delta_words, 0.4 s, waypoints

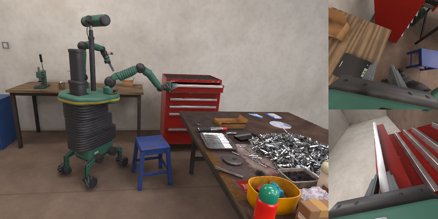R 157 420 2367, 69 0 72, 0 100 0, 24. L -595 302 2565, 43 89 13, 28 1 -96, 40. Base. Camera 636, 1 28 96, 100 -5 0

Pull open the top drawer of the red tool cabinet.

R right 22 near 167 cw 1 close 24 L up 1 near 1 tipaway 0
